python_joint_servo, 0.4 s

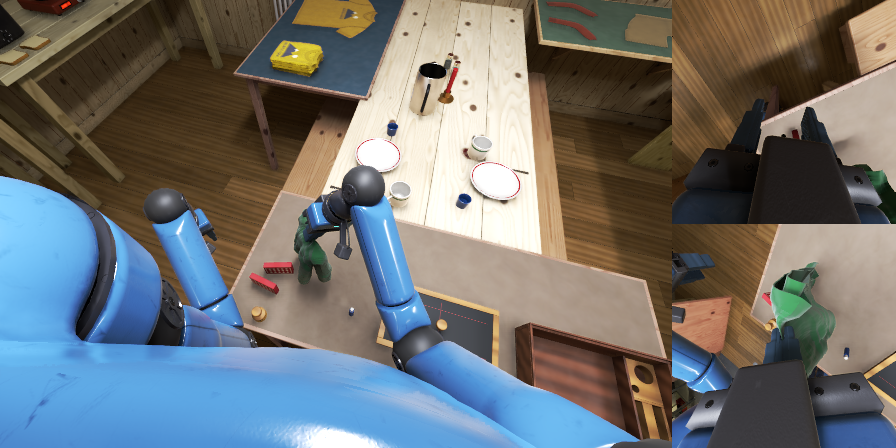R joints -41 21 110 27 -112 19, 386 173 281, -8 48 -87, 58 -69 -43, 4. L joints 45 -1 122 -1 -110 9, 332 478 172, 12 15 -98, 82 -58 1, 50. Torso joints 723. Base. Camera 95 20 867, 49 15 -86, 29 -96 0
right.servo_j([-0.715, 0.369, 1.916, 0.466, -1.962, 0.327])
right.gripper.move(0.004)
left.servo_j([0.792, -0.018, 2.136, -0.024, -1.926, 0.153])
left.gripper.move(0.050)
torso.move(0.723)
base.move(0.000, 0.000, 0.000)

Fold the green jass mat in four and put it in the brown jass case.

right.servo_j([-0.753, 0.386, 1.904, 0.496, -1.963, 0.301])
right.gripper.move(0.005)
